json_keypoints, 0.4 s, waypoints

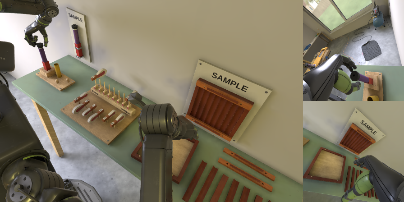R 403 -335 258, 0 0 -100, 100 0 0, 96, tips 15 -12 123, 21 106 124, 4 106 125, -13 107 122, -28 104 102. L 325 538 201, 0 -1 -100, 75 -67 1, 39, tips 15 -19 124, 24 -74 125, 7 -74 126, -10 -40 66, -21 -39 60. Base. Camera 83 -521 772, 53 49 -70, 74 -67 9
{"right": {"points": [402.4, -334.6, 377.8, 344.9, -335.2, 257.5, 460.9, -335.1, 258.0], "thumb": [15.0, -12.0, 123.1], "index": [21.1, 105.6, 124.2], "middle": [4.0, 106.3, 125.3], "ring": [-12.5, 106.7, 121.6], "little": [-28.1, 104.4, 102.2]}, "left": {"points": [325.4, 538.7, 321.4, 347.7, 518.0, 201.5, 303.3, 557.6, 201.2], "thumb": [15.1, -19.4, 124.3], "index": [24.0, -73.6, 125.0], "middle": [6.5, -74.3, 125.7], "ring": [-9.8, -40.0, 66.1], "little": [-21.5, -38.9, 59.7]}, "base": [0.0, 0.0, 0.000]}

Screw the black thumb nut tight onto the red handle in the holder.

{"right": {"points": [401.9, -334.7, 377.9, 344.5, -335.4, 257.6, 460.5, -335.3, 258.2]}, "left": {"points": [325.1, 538.9, 321.4, 343.5, 521.4, 201.6, 306.6, 554.6, 201.3], "thumb": [15.1, -24.4, 124.3], "index": [24.0, -69.6, 125.0], "middle": [6.6, -68.3, 124.7], "ring": [-9.8, -40.1, 66.3], "little": [-20.8, -38.6, 59.8]}, "base": [0.0, 0.1, 0.000]}
